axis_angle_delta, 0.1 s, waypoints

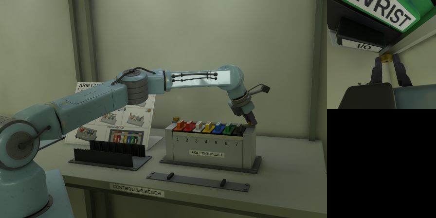R 844 88 157, 50 -1 -86, 3 100 0, 23. Camera 124 -851 482, 36 90 -23, 92 -38 -5

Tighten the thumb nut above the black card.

position: -0.2 0.1 0.0; rotation: -0.08 0.05 -1.00 5.0; gripper: 0.0
